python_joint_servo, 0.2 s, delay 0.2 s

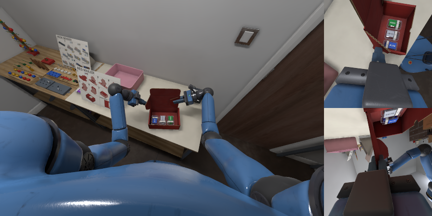R joints 0 29 67 69 -101 92, 573 -8 175, -16 91 -38, -99 -17 0, 9. L joints 17 12 112 42 -112 -78, 514 202 183, 24 -58 -78, -97 -19 -16, 0. Torso joints 636. Base. Camera 99 11 809, 53 9 -84, 16 -99 0
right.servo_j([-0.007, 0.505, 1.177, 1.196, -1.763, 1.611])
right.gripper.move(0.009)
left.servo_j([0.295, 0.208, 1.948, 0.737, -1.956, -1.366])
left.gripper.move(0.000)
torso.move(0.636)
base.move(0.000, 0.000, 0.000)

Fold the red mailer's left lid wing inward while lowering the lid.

right.servo_j([0.000, 0.381, 1.368, 1.193, -1.698, 1.491])
right.gripper.move(0.004)
left.servo_j([0.249, 0.139, 1.998, 0.725, -1.957, -1.347])
